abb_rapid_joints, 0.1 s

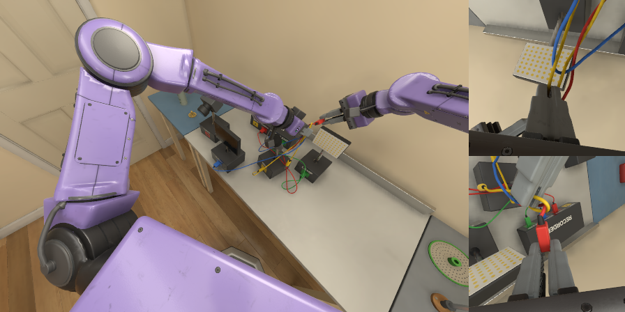R joints 131 26 37 81 -2 -48 54, 640 -102 330, 30 57 -77, 40 66 64, 11. L joints 130 16 42 99 -14 -4 -22, 587 -55 300, 45 -67 -58, 73 65 -19, 3. Torso joints 824. Base. Camera 118 28 710, 54 22 -81, 38 -92 0
T_ROB_R: MoveAbsJ [131.5,26.5,37.3,81.0,-2.2,-47.9,53.8], vmax, fine, tool0;
T_ROB_R: g_MoveTo 10.8;
T_ROB_L: MoveAbsJ [130.3,16.0,41.9,98.8,-13.9,-4.5,-21.6], vmax, fine, tool0;
T_ROB_L: g_MoveTo 2.9;
Set_torso [823.9];
Set_base [0.0,0.0,0.0];

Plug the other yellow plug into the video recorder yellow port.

T_ROB_R: MoveAbsJ [131.5,26.6,37.3,81.0,-2.2,-47.9,53.8], vmax, fine, tool0;
T_ROB_R: g_MoveTo 0.5;
T_ROB_L: g_MoveTo 0.0;
Set_base [-0.1,0.0,0.0];
